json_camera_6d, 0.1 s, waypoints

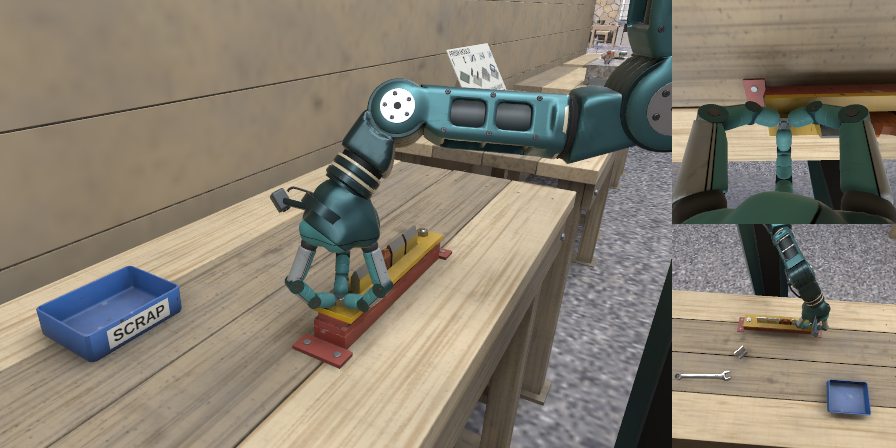R 5 101 629, -1 92 40, 90 -17 40, 13, tips 0 -15 135, 13 7 134, -13 8 135. Base. Camera 389, 1 -92 -40
{"arm": {"position": [0.005, 0.101, 0.629], "rotation": [-0.435, -0.359, 0.826, 0.900, -0.166, 0.402], "gripper": 0.013, "thumb": [0.000, -0.015, 0.135], "index": [0.013, 0.007, 0.134], "middle": [-0.013, 0.008, 0.135]}, "base": [0.000, 0.000, 0.000]}

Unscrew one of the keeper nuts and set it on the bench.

{"arm": {"position": [0.004, 0.100, 0.628], "rotation": [-0.430, -0.362, 0.827, 0.903, -0.159, 0.400], "gripper": 0.000, "thumb": [0.000, -0.012, 0.133], "index": [0.008, 0.005, 0.132], "middle": [-0.009, 0.005, 0.132]}, "base": [0.000, 0.000, 0.000]}
